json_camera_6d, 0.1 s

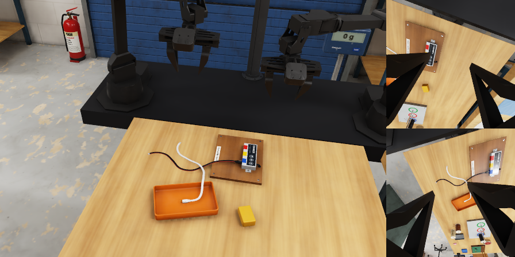R -13 -158 916, -5 79 61, 99 13 -9, 55. L 251 -92 950, -2 76 64, 99 11 -10, 66. Camera 707, 2 -79 -62
{"right": {"position": [-0.013, -0.158, 0.916], "rotation": [0.146, -0.598, 0.788, 0.988, 0.127, -0.087], "gripper": 0.055}, "left": {"position": [0.251, -0.092, 0.950], "rotation": [0.145, -0.635, 0.758, 0.989, 0.106, -0.101], "gripper": 0.066}}

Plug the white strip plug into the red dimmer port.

{"right": {"position": [-0.014, -0.133, 0.901], "rotation": [0.268, -0.577, 0.771, 0.962, 0.197, -0.187], "gripper": 0.049}, "left": {"position": [0.275, -0.090, 0.946], "rotation": [0.146, -0.635, 0.758, 0.989, 0.107, -0.101], "gripper": 0.066}}
